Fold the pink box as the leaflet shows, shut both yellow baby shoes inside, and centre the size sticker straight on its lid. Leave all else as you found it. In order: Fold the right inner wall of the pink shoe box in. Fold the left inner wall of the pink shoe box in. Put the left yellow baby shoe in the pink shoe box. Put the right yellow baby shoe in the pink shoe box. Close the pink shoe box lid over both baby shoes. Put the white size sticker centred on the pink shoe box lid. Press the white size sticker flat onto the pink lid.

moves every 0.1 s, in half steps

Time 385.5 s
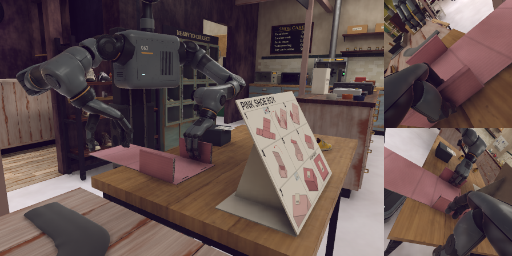C512 R441552428500600500582500557070t516503623i528590625m506590624r484590621e366509477 L502573481502600503563496577002t517467624i524448625m506448623r487449622e553516579

L474500529500466500500
L474502527500466500500
L474502527500466500500
L472500527503466499500e477532524
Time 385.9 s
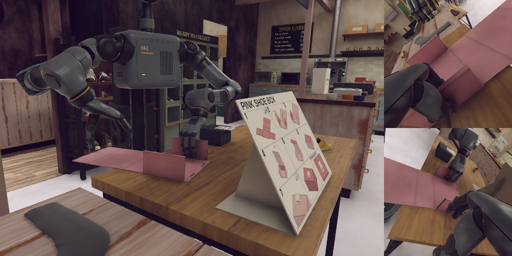C512 R441552428500600500582500557070t516503623i528590625m506590624r484590621e366509477 L497573486501600503545497589002t517467624i524448625m506448623r487449622e549523587

L474500523503464499500e473532519
L472500521501464498500e467534517
L470502520500466500500
L471502518500466500500
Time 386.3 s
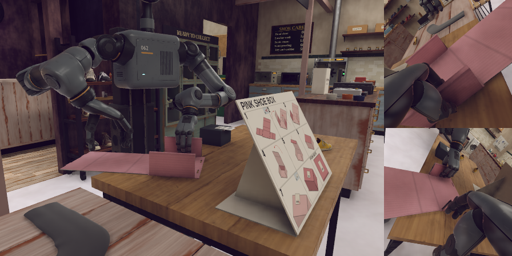C512 R441552428500600500582500557070t516503623i528590625m506590624r484590621e366509477 L492573491501600503519497598002t517467624i524448625m506448623r487449622e542531591

L472500516501466498500
L472500514503466499500
L473500512503466499500
L472502510501466498500
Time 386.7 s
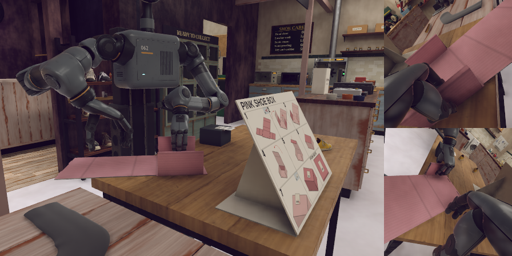C512 R441552428500600500582500557070t516503623i528590625m506590624r484590621e366509477 L485573495500600504490496599002t517467624i524448625m506448623r487450622e533538592

L472502508500466500500
L475500507500466500500
L475500507503466499500
L473500504503464499500e456518481
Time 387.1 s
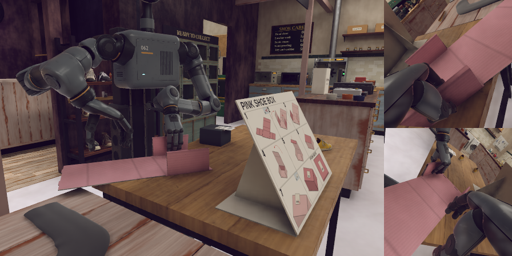C512 R441552428500600500582500557070t516503623i528590625m506590624r484590621e366509477 L480573496499600503468497595002t517467624i524448625m506448623r487450622e523543591

L474500502501464498500
L477502501500466500500
L484502499500476500500
L492502499500488500500
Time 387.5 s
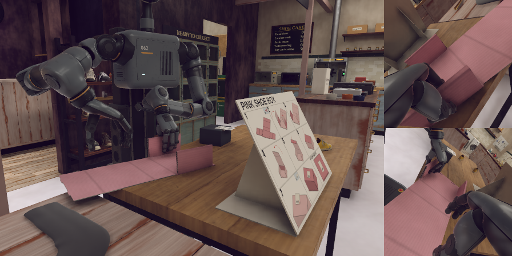C512 R441552428500600500582500557070t516503623i528590625m506590624r484590621e366509477 L475573496498600503444497583002t517467624i524448625m506448623r487450622e514546587

hold
L502500501502500501500t505467486r501508496
L502500501
Lt505468487i498521491m500505498
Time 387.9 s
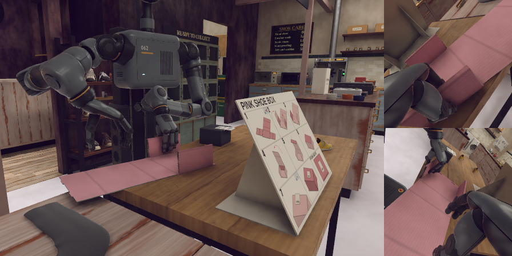C512 R441552428500600500582500557070t516503623i528590625m506590624r484590621e366509477 L474573496498600503443496582002t517467624i524448625m506448623r487450622e513546587

Lt502484495i499510496m500502499r500504498
L500502500t499500500i500499500m500499500r500499500
Lt500500499r500498500
Lt500501500i500498500m500498500r500498500
